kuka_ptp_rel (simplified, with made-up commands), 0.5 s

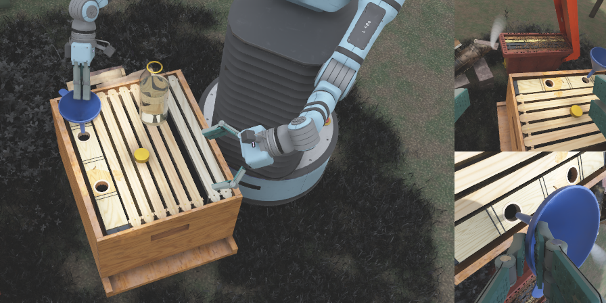R joints 3 51 73 73 -56 48, 417 -470 556, 50 20 -84, 79 30 54, 9. L joints 45 -8 63 45 -76 135, 583 -31 727, 36 -78 -51, -83 -52 20, 120. Torso joints 113. Camera 1359 176 1909, -57 -12 -82, -37 92 12

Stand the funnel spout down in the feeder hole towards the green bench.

R: PTP_REL {A1 0.62, A2 -1.19, A3 -1.91, A4 -0.73, A5 -0.05, A6 -1.45}
R: GRIP(0.3)
L: PTP_REL {A1 0.02, A2 0.00, A3 -0.06, A4 0.01, A5 0.02, A6 -0.02}
